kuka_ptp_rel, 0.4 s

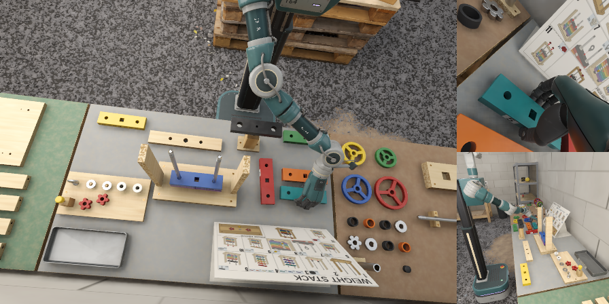R joints 52 -14 -85 42 13 -65 73, 592 170 17, 1 -15 -99, 100 0 1, 45, tips 15 14 125, 21 75 126, 4 75 126, -13 74 122, -28 72 109. Torso joints 761. Base. Camera 791 -202 933, -35 7 -93, -8 99 10

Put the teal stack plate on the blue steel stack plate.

PTP_REL {A1 0.01, A2 -0.04, A3 0.01, A4 -0.12, A5 0.03, A6 0.07, A7 -0.04}
GRIP(28.1)
SET_thumb({thumb_x 4.0, thumb_y 37.5, thumb_z -17.1})
SET_index({index_x -1.1, index_y -20.3, index_z -6.9})
SET_middle({middle_x -0.1, middle_y -9.8, middle_z -3.8})
SET_ring({ring_x 0.8, ring_y -2.2, ring_z -0.6})
SET_little({little_x -0.1, little_y 1.3, little_z 0.0})
